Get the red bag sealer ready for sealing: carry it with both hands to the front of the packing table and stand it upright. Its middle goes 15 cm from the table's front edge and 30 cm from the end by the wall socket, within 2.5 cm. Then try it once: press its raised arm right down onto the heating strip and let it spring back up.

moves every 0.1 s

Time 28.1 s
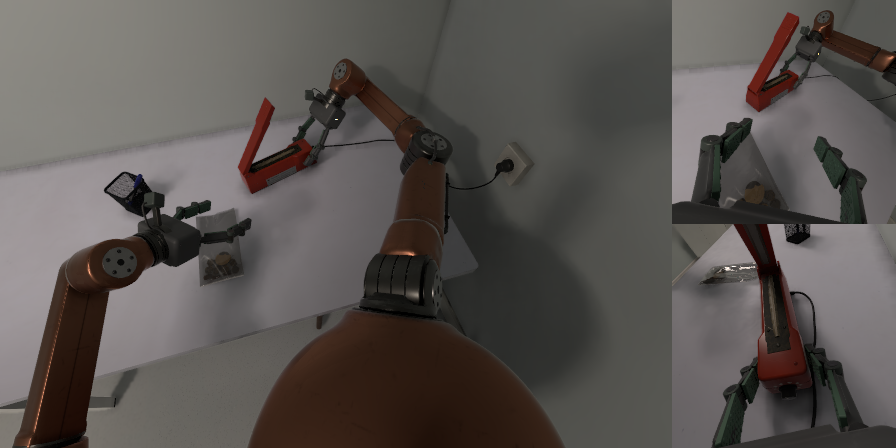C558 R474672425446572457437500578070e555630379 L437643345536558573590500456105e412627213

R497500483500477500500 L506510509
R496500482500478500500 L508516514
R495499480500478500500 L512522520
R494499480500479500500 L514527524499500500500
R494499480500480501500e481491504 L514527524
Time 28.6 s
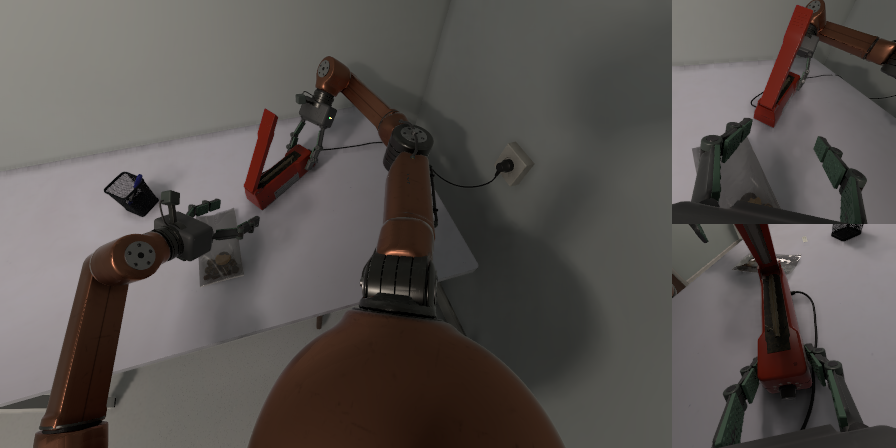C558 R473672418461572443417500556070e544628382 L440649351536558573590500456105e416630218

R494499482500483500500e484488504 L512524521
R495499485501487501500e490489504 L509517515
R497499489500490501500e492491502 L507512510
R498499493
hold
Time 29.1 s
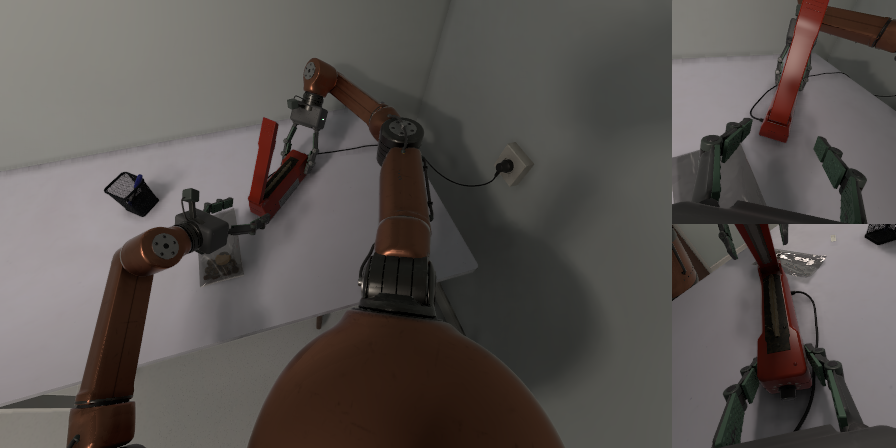C558 R471673414471573438409500543070e540625384 L444657358536559572590499455105e420633224

R500499497
hold
hold
L501502503
L502506509502501500500
L504513518503502499500
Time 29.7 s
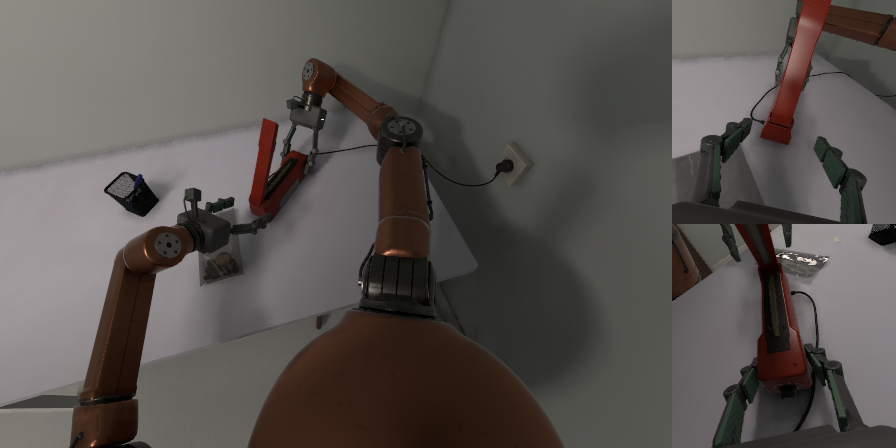C558 R470673413472572437409501541070e539624384 L444658359536559573590500456105e421633225

L506519526504504498500
L509523531504504497500
L512524533504503498500
L514523532
L515521530502500500460
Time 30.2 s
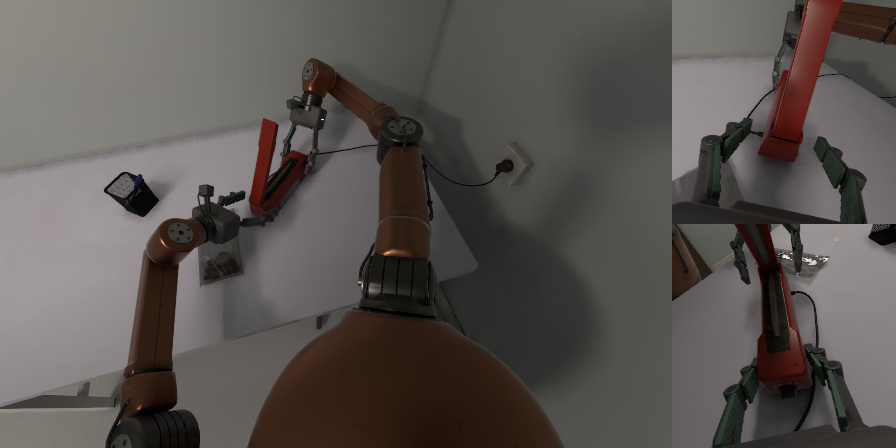C558 R470673413472573437409500541070e540624384 L448667371542554573587499451105e433638237

L513517524501499500460
L510512518501499500460
L506507510501499500460
L502503505500500500460
L501501501500500501460
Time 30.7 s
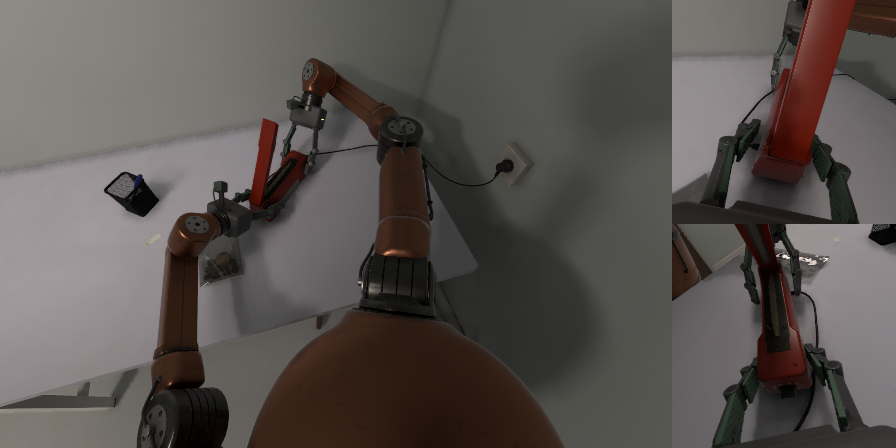C558 R470673413472573437409500541070e540624384 L452672378542553574587499451081e442638244

L500499500500500501460
L500499499500499501460
L499499499500499500490
L499499499500499500490
L499499500501499500490
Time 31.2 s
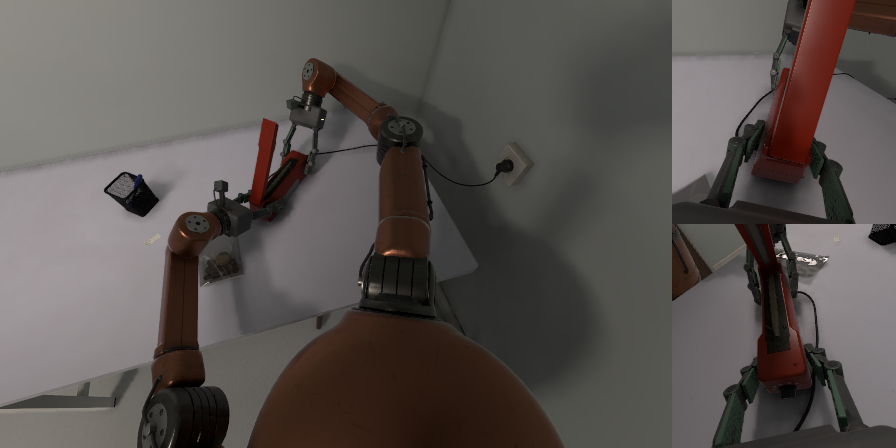C558 R470673413472572437409501541070e539624384 L452672378542553574587499451066e442638244

hold
hold
hold
R501494499 L499495500
R501488499e503491500 L500489499
R503477497e507479501 L501477497
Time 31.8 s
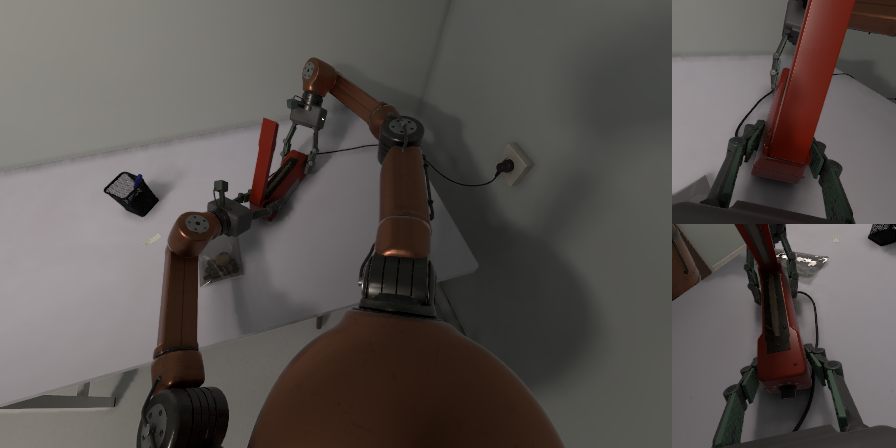C558 R471672413472572437409500541070e540624383 L452671378542553574587500451066e442638243

R507465493e513475499 L505466494500500500500
R513462486500500500500 L511462488
R519463483500501500500 L516465484500501500500
R520473483 L516475484
R516482486 L513483486
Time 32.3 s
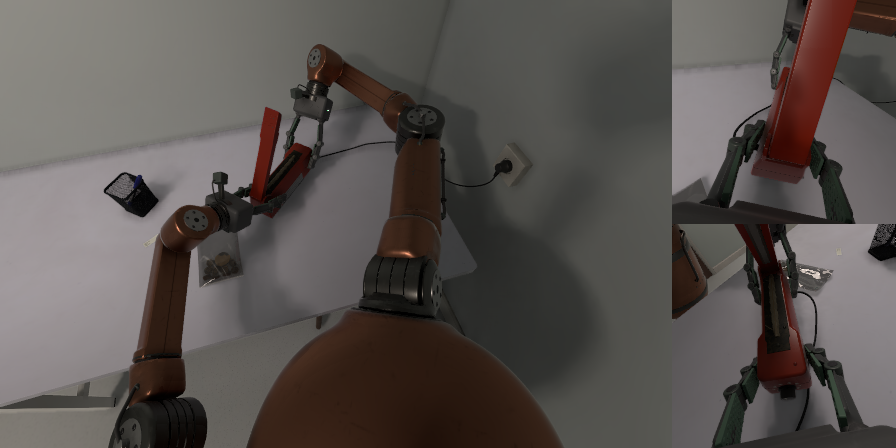C558 R475661408471573438409500542070e549616382 L456660374543554573586500449066e435635240

R510489490499500501500
L503494494
hold
hold
hold
R505496496 L502496496501500500500
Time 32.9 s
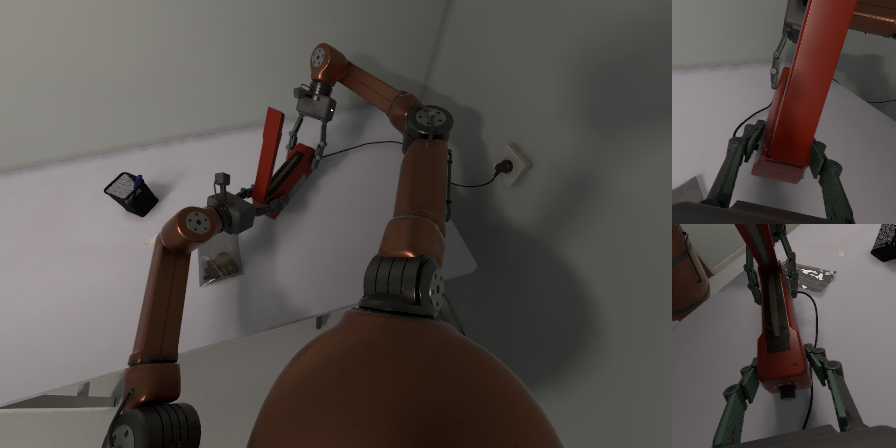C558 R477660407471573438410500543070e553615381 L458659372543554573586500449066e433635238

R510496491499500501500 L507496492
R519496483499501501500 L516496484501501500500
R529496474498502501500 L524495476500502499500
R540496465498503501500 L534495467500503499500
R548496458498503501500 L542496461500503499500
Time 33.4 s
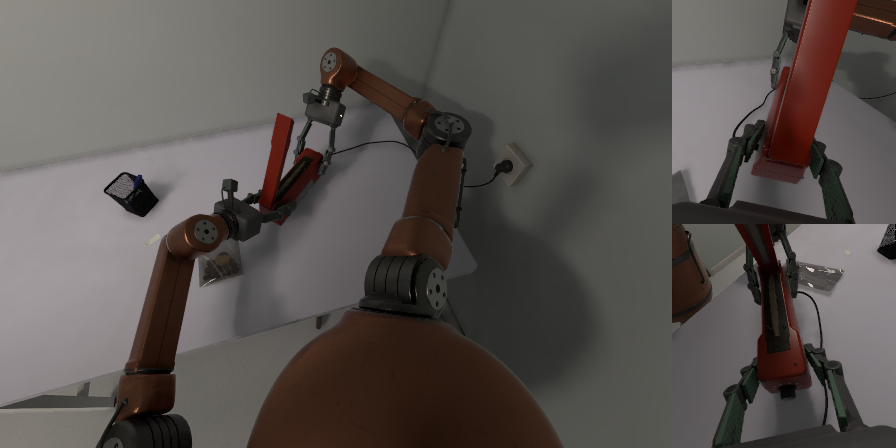C558 R485660400469574440411500545070e565618377 L465659366545554571585500447066e429637233

R553496454498503501500 L546496457501503499500
R555496452498503501500 L548496455501504499500
R555497451498504501500 L548496455501504499500
R556497451498504501500e558512451 L549496455500504499500e485504480
R556498451497504501500e555509448 L549496455500504499500e487502482
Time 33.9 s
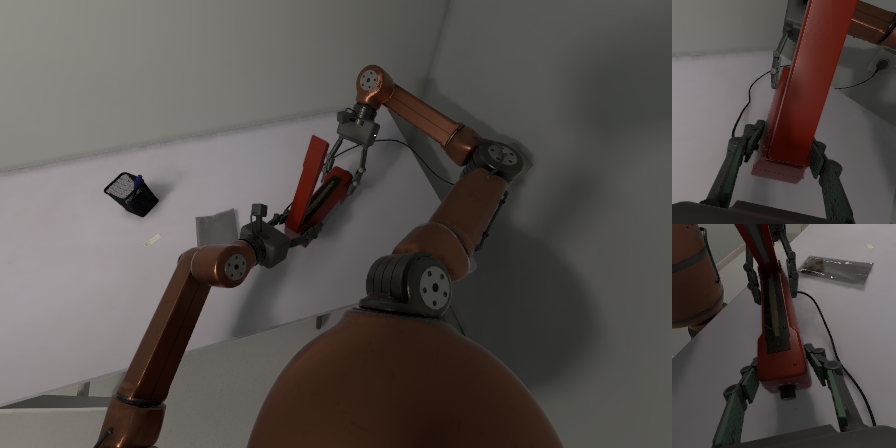C558 R506660382465574442414499551070e591625360 L484659349549554569581501442066e421638223

R555498452498503501500e551507445 L548497455500504499500e489501485
R551501454498503501500e545507444 L545500458500504498500e491500486
R547505458498503501500 L542504461500503498500e493502488
R537514466 L533513469500502498500
R527523476498501501500 L524522478500501499500
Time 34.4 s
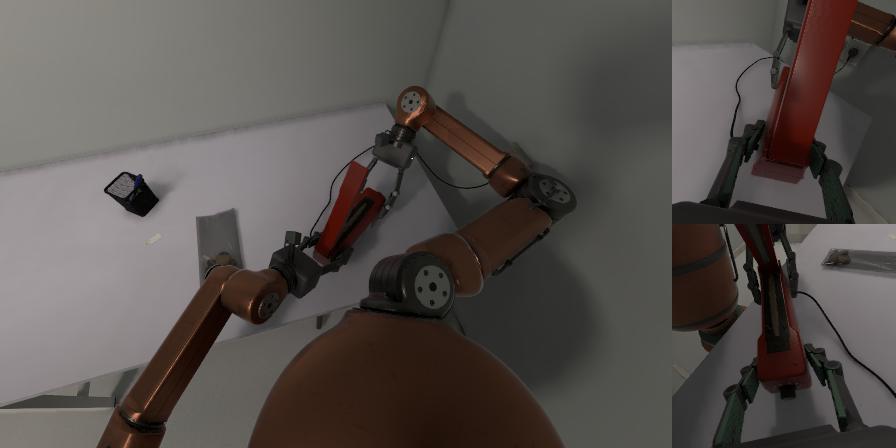C558 R526661364462574444417500556070e609627338 L502661333553554566578500437066e419639218

R516527486 L513526487
R508527493 L506526494
R503521497 L502520497
R501515498 L500515499
R501508499
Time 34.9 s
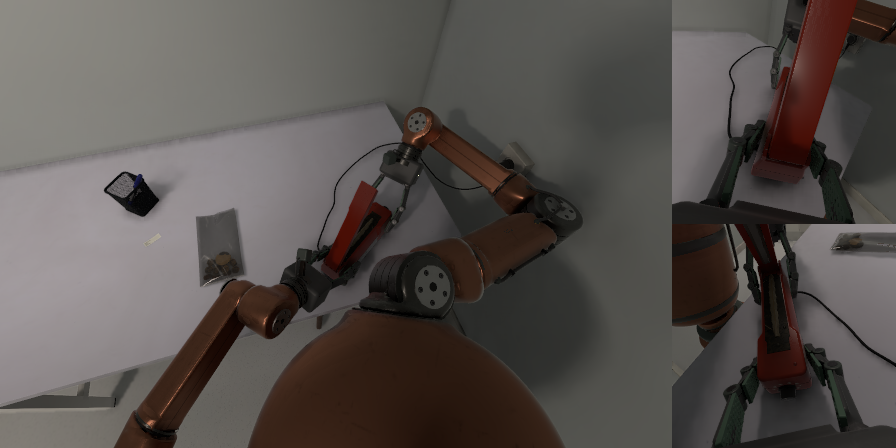C558 R530672361462573444417500556070e612632332 L505671330554554565577500436066e420644216

R500505499499499501530 L500503499501499499534
R500502499 L499501499
R500501500
hold
L500499500500500500500
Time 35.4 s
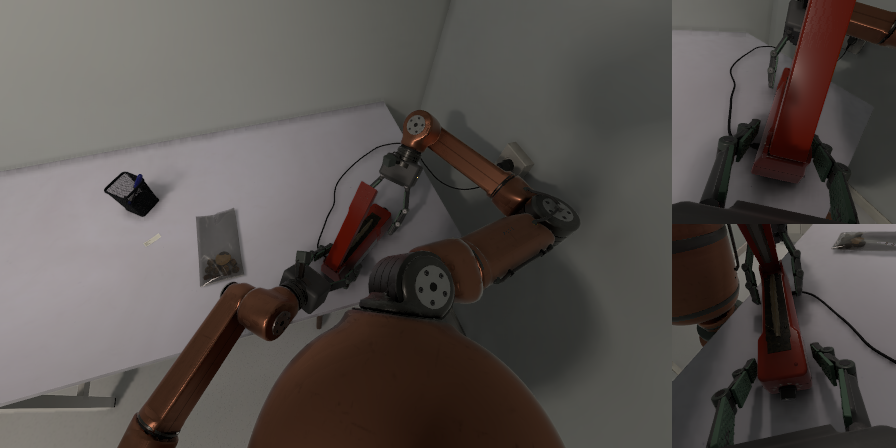C558 R530673361461572443417500556095e611633332 L505672330554553566577500437086e420646215

hold
hold
hold
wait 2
R502496502 L499495497
R504492504 L496490494
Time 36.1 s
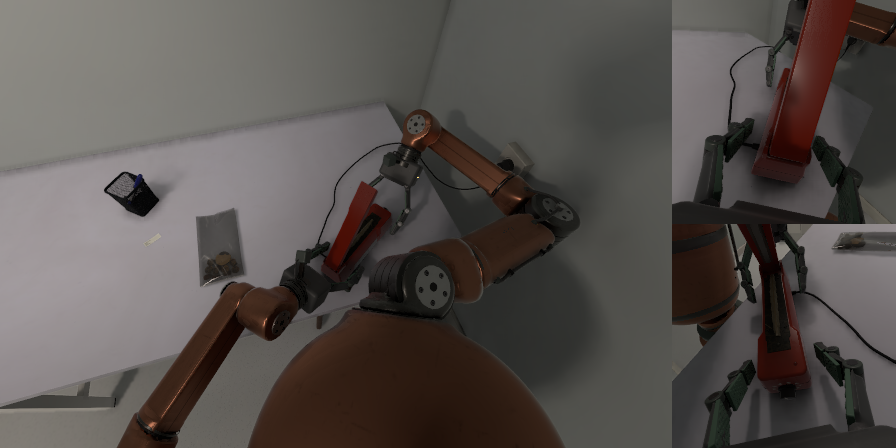C558 R530672361461572443417500556100e611633332 L505671330554553565577500437100e420645215

R508484509 L491479488
R511478513500500500538 L487469483
R513469521 L483456477
R513462528 L482447476500500500460
R508460536 L487438482499500501460
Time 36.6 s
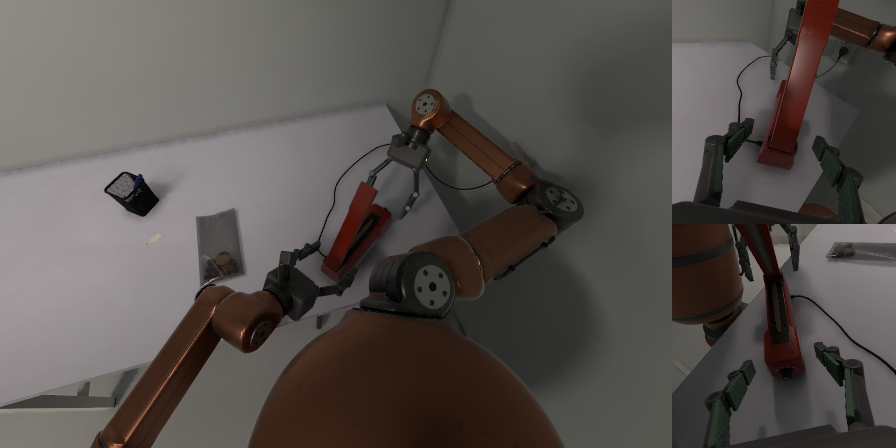C558 R534663367461572443417500556100e611628336 L500659323554553566578500437100e414638210

R502461540 L495434492499500501460
R497467539 L507434507498500502460
R495473534 L517437520498500502460
R494481525 L524439528498500502460
R496487517 L527442531498500502460
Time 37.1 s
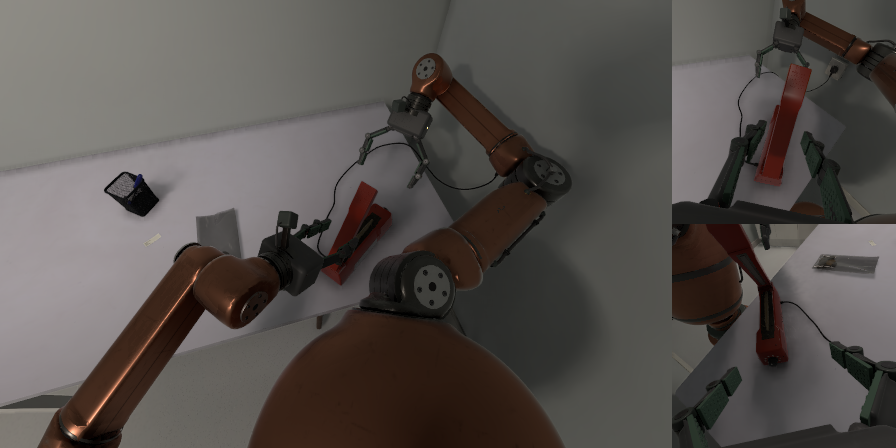C558 R534650383461572442417500556138e604620347 L503631327552556564578500437057e414619219

R497493510 L526448529498500501460
L522455525498500501460
L517466519499500501460
L511476513500500501465
L506487507
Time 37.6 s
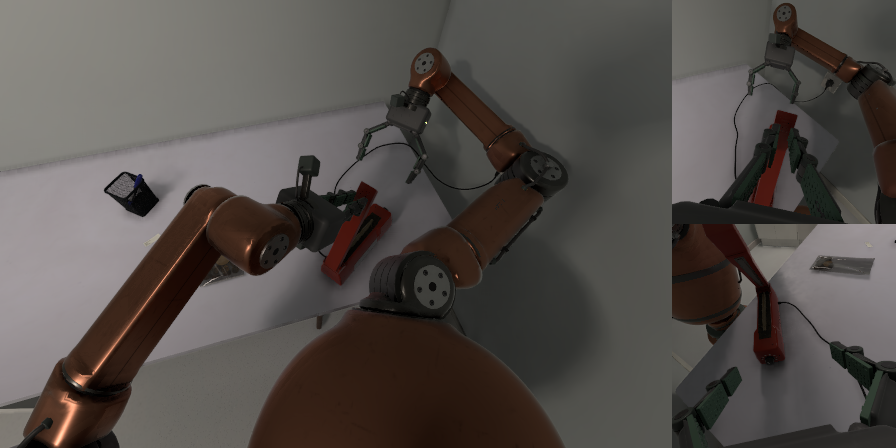C558 R533649384461572443417500556138e603619349 L510616336551559562577500437012e422604232

hold
L501498500
hold
hold
L502502502
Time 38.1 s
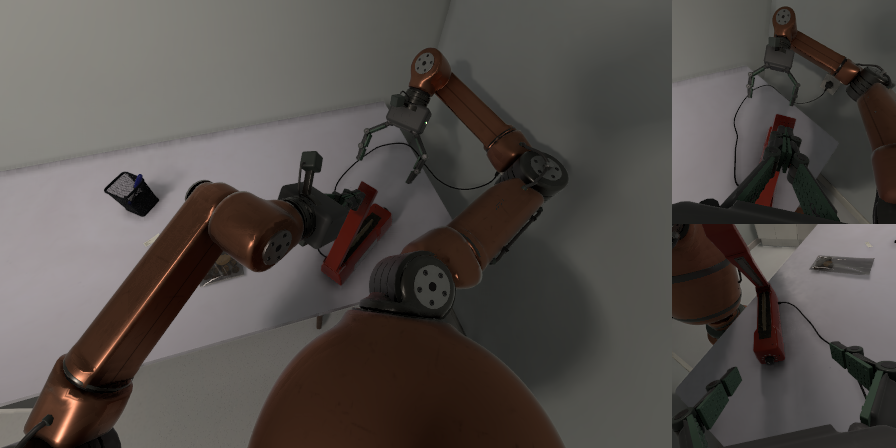C558 R533649385461572443417500556138e603619349 L511615337551559563577500437000e423603233

L505506506
L511512513
L516517519
L521524525
L524530529500499500500
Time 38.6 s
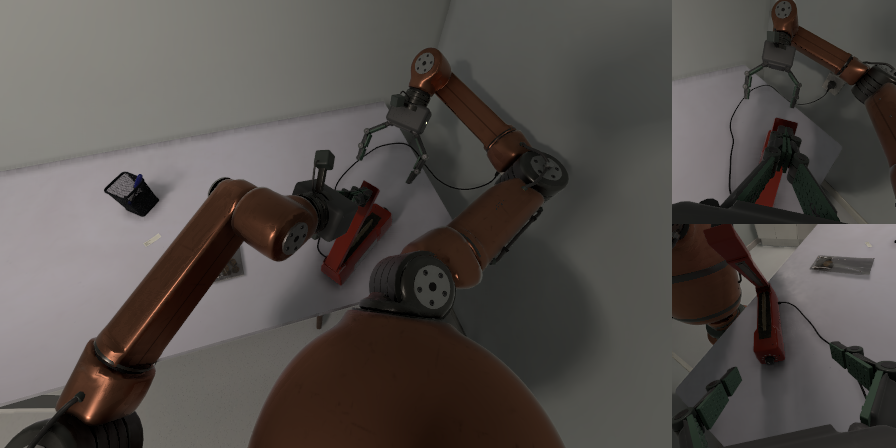C558 R533649385461572443417500556138e603619349 L516621343551559563577500437000e427605237

L525537530
L525541529
L522546526500500500500
L519548523
L516549519
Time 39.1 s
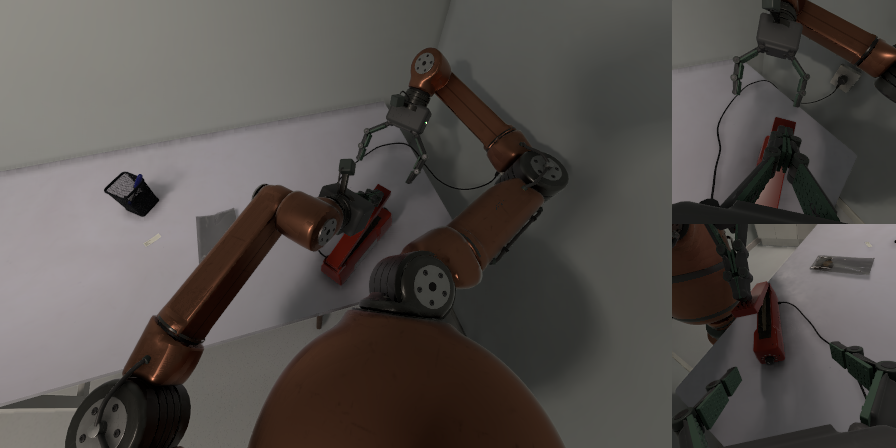C558 R533649385461572443417500556138e603619349 L525638354551559563578500437000e436612246

L512548515
L509542510
L506535506
L504528503
L502525502499500501500
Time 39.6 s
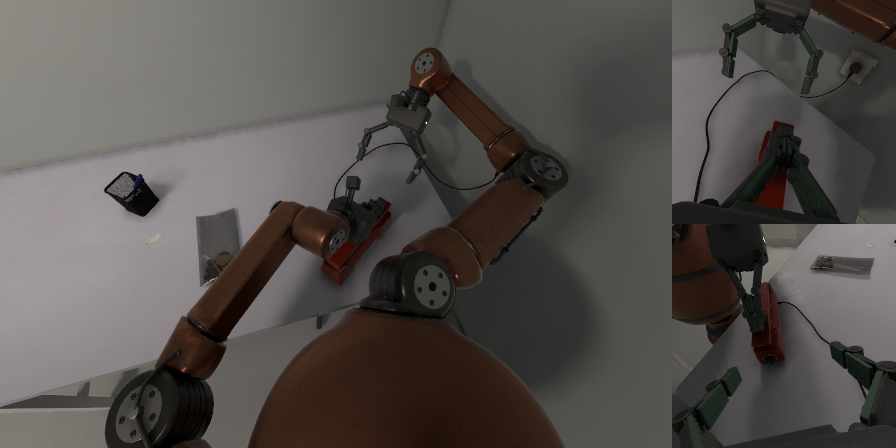C558 R533649385461572443417500556138e603619349 L528652358551558563578500437000e441621248

L502521501499500501500
L502524501
hold
L502521501
hold
